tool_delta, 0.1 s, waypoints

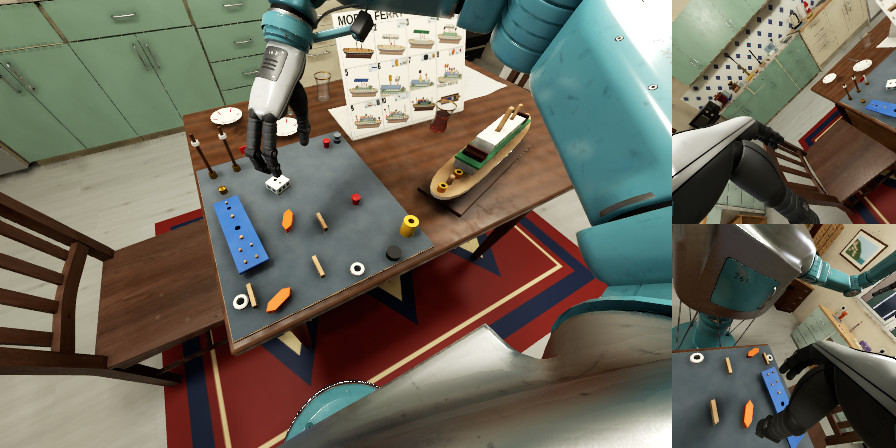R -77 244 317, 2 100 0, -51 1 -86, 69, tips 15 4 125, 24 89 126, 7 89 125. L -463 38 14, 0 100 0, 43 0 -90, 96, tips 15 12 123, 21 -106 124, 4 -106 125. Base. Head -26 54. Camera 438, 0 81 58, 100 0 0

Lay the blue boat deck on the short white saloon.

R441555572498506533499t500500500i500501500m500500500 L501499500 B501501500 E501500
